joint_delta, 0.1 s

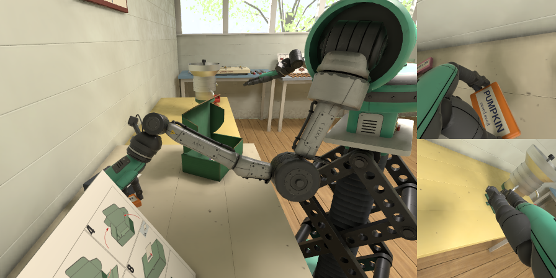R joints 16 53 -20 138 22 -82 50, 445 -213 214, 20 -1 -98, 98 -4 20, 29, tips 55 104 74, 27 143 97, 4 153 102, -18 145 98, -40 123 85. L joints 8 20 33 100 -7 -85 45, 398 587 98, 9 -3 -100, -23 -97 0, 82, tips 16 3 125, 23 -95 128, 6 -92 125, -10 -43 56, -22 -41 51. Torso joints 305. Base. Camera -72 807 470, 59 -71 -40, -77 -64 -1

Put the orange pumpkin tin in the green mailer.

R499501501501500500501499t501499501i500500500m500500501r500499501l500500500 L538498456473486503506485t500487501i500501500m500513499r500501500l500500500 B493501520
